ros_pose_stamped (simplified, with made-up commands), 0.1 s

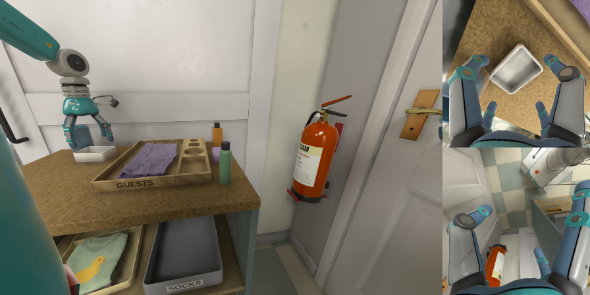R 433 -71 170, 0 -1 -100, 0 100 -1, 98, tips 0 -56 123, 96 0 108, 0 56 123, -96 0 108. L 192 687 73, -1 0 -100, 71 -70 -1, 109, tips 0 62 123, 61 0 123, 0 -61 123, -61 0 123. Base. Head 43 20. Camera 145 64 209, 69 64 -34, 68 -73 0
right_pose: {position: {x: 0.4332, y: -0.0711, z: 0.1700}, orientation: {x: 0.002, y: -1.000, z: 0.006, w: 0.002}}
right_gripper: {position: 0.0984}
right_thumb: {thumb_x: 0.0000, thumb_y: -0.0559, thumb_z: 0.1232}
right_index: {index_x: 0.0962, index_y: 0.0000, index_z: 0.1083}
right_middle: {middle_x: 0.0000, middle_y: 0.0559, middle_z: 0.1234}
right_ring: {ring_x: -0.0964, ring_y: 0.0000, ring_z: 0.1083}
left_pose: {position: {x: 0.1916, y: 0.6873, z: 0.0730}, orientation: {x: -0.922, y: -0.388, z: 0.005, w: 0.003}}
left_gripper: {position: 0.1092}
left_thumb: {thumb_x: 0.0000, thumb_y: 0.0617, thumb_z: 0.1233}
left_index: {index_x: 0.0608, index_y: 0.0000, index_z: 0.1231}
left_middle: {middle_x: 0.0000, middle_y: -0.0609, middle_z: 0.1233}
left_ring: {ring_x: -0.0612, ring_y: 0.0000, ring_z: 0.1232}
base: {forward: 0.0000, left: 0.0000, turn_left: 0.000}
head: {pan: 0.752, tilt: 0.349}

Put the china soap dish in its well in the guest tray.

right_pose: {position: {x: 0.4334, y: -0.0711, z: 0.1699}, orientation: {x: 0.002, y: -1.000, z: 0.006, w: 0.002}}
right_gripper: {position: 0.0987}
right_thumb: {thumb_x: 0.0000, thumb_y: -0.0560, thumb_z: 0.1232}
right_index: {index_x: 0.0966, index_y: 0.0000, index_z: 0.1080}
right_middle: {middle_x: 0.0000, middle_y: 0.0559, middle_z: 0.1233}
right_ring: {ring_x: -0.0966, ring_y: 0.0000, ring_z: 0.1081}
left_pose: {position: {x: 0.1923, y: 0.6876, z: 0.0699}, orientation: {x: -0.922, y: -0.388, z: 0.004, w: 0.000}}
left_gripper: {position: 0.1096}
left_thumb: {thumb_x: 0.0000, thumb_y: 0.0608, thumb_z: 0.1233}
left_index: {index_x: 0.0612, index_y: 0.0000, index_z: 0.1231}
left_middle: {middle_x: 0.0000, middle_y: -0.0613, middle_z: 0.1233}
left_ring: {ring_x: -0.0607, ring_y: 0.0000, ring_z: 0.1233}
